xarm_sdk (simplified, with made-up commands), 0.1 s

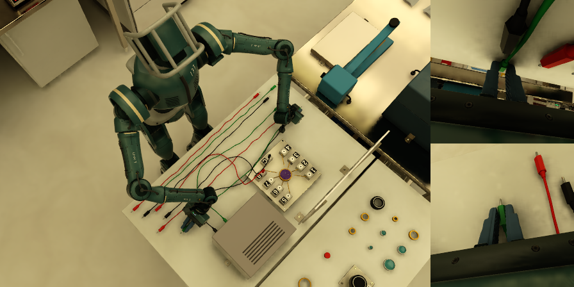R 475 -346 16, 2 -74 -67, -100 -3 -1, 12. L 434 450 16, -1 74 -67, -100 -3 -1, 12. Base. Camera 786 -447 1783, -27 25 -93, 69 72 -1
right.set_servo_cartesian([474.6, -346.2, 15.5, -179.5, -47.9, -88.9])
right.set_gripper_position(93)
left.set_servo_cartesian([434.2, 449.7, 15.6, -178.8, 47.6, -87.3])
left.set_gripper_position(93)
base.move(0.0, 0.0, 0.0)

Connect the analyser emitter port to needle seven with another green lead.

right.set_servo_cartesian([475.6, -346.3, 17.5, -179.5, -47.7, -88.9])
right.set_gripper_position(0)
left.set_servo_cartesian([435.2, 448.7, 17.6, -178.6, 47.4, -87.3])
left.set_gripper_position(1)
base.move(0.1, 0.0, 0.0)
